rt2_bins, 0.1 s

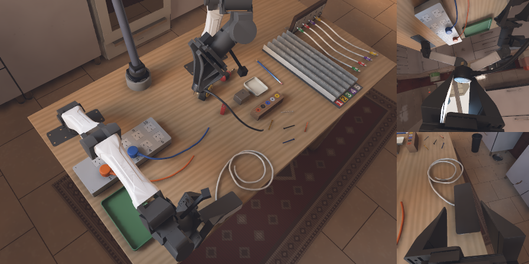R 603 -104 890, 13 78 -61, 98 -4 17, 75. L 354 14 1110, -2 -83 -56, 89 -27 36, 36. Camera 783 -365 1761, -40 37 -84, 60 80 6

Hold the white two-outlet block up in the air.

0 128 128 128 128 127 128 1 128 128 128 128 128 128 165
